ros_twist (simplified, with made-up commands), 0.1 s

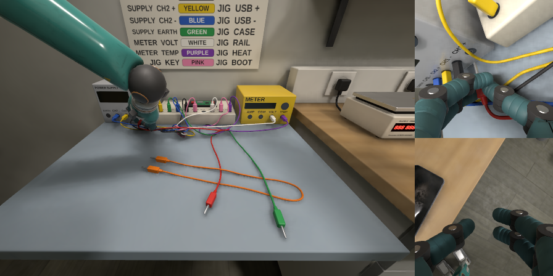R 451 -420 230, 14 -31 -94, -51 -84 20, 19, tips 0 -19 146, 12 18 147, -12 17 147. L 548 425 37, 44 63 -64, 0 -72 -70, 0, tips 0 7 144, 12 1 143, -12 -13 148. Base. Head 24 31. Camera 190 37 264, 78 35 -52, 41 -91 0

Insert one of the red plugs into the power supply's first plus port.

right_twist: {linear: {x: 0.000, y: 0.000, z: 0.000}, angular: {x: 0.00, y: 0.00, z: 0.00}}
right_gripper: {position: 0.019}
right_thumb: {thumb_x: 0.000, thumb_y: 0.000, thumb_z: 0.000}
right_index: {index_x: 0.000, index_y: 0.000, index_z: 0.000}
right_middle: {middle_x: 0.000, middle_y: 0.000, middle_z: 0.000}
left_twist: {linear: {x: 0.025, y: 0.010, z: -0.002}, angular: {x: 0.00, y: 0.00, z: 0.00}}
left_gripper: {position: 0.000}
left_thumb: {thumb_x: 0.000, thumb_y: 0.000, thumb_z: 0.000}
left_index: {index_x: 0.000, index_y: 0.000, index_z: 0.000}
left_middle: {middle_x: 0.000, middle_y: 0.000, middle_z: 0.000}
cmd_vel: {linear: {x: 0.000, y: 0.000}, angular: {z: 0.00}}
head: {pan: 0.00, tilt: 0.00}
